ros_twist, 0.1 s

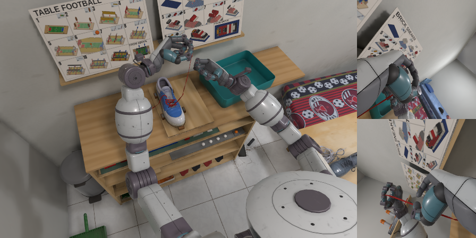R 801 -74 1120, -30 85 44, 96 27 12, 6, tips 24 39 134, 26 77 136, 9 55 93. L 783 -31 1259, -39 -92 -5, -91 39 -11, 0, tips 26 -50 134, 30 -64 135, 8 -56 79. Base. Camera 176 271 1826, 51 -20 -84, -37 -93 0

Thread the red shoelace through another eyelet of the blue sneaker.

right_twist: {linear: {x: -0.007, y: 0.121, z: 0.049}, angular: {x: 0.86, y: 0.26, z: 0.01}}
right_gripper: {position: 0.006}
right_thumb: {thumb_x: 0.000, thumb_y: 0.000, thumb_z: 0.000}
right_index: {index_x: 0.000, index_y: 0.000, index_z: 0.000}
right_middle: {middle_x: 0.000, middle_y: 0.000, middle_z: 0.000}
left_twist: {linear: {x: 0.005, y: 0.069, z: -0.118}, angular: {x: -0.03, y: -0.12, z: -0.25}}
left_gripper: {position: 0.000}
left_thumb: {thumb_x: 0.000, thumb_y: 0.000, thumb_z: 0.000}
left_index: {index_x: 0.000, index_y: 0.000, index_z: 0.000}
left_middle: {middle_x: 0.000, middle_y: 0.000, middle_z: 0.000}
cmd_vel: {linear: {x: 0.000, y: 0.000}, angular: {z: 0.00}}
